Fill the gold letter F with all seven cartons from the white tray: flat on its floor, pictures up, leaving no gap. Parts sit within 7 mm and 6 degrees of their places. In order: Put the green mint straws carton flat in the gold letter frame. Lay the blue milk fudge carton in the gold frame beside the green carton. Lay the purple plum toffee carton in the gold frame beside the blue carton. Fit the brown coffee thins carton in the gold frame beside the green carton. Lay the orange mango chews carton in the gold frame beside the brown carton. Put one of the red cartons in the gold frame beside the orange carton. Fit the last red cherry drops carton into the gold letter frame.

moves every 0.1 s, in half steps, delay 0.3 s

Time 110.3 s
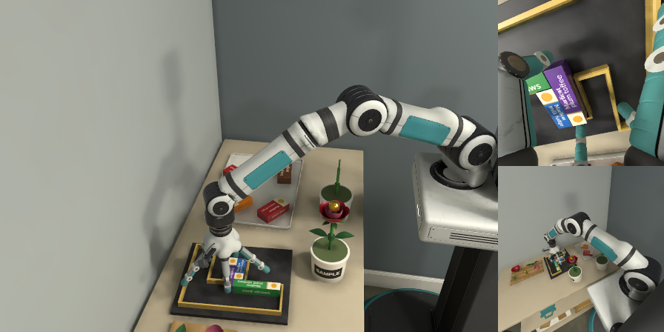C535 R476738468500600499482501598116t500434647i612463629m539553647r461554647l388463629e563626490

R507444540496488525500t500510500m494491500r506492500
R511450556496486530500t500508500m493491500r506491500
R518456568500484532500t500506500m493490500r507491500
R521462576503484533500t500506500m493490500r507491500
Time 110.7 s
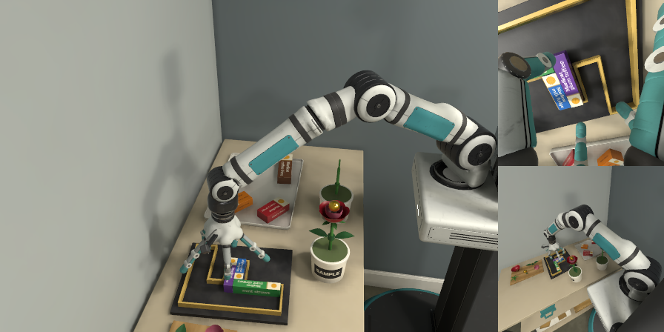C535 R476726471493600498479501598108t500438647i612463629m536550647r463551647l388463630e569616493

R524468581506482531500t500508500m497496500r507491500
R526474589510480529500m497496500r503495500
R530478596515480526500t500506500r503496500
R534480598518480520500t500502499m499499499r501498499
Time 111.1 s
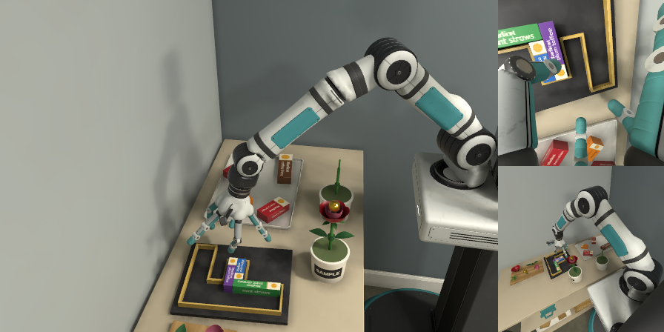C535 R478716484470595495468495595085t500447647i612463629m528539647r470541647l388463630e581600500

R535484600523478512500t500505498i497501502m497496499r504495498l501501501
R536486602525476507500t500502500i501500500m499499500r501499500l500500499
R538490603524478502500t500502500i501500500r501499500l500500499
R538490603524478498500t500504500i498501502m498498500r502498500l504501503
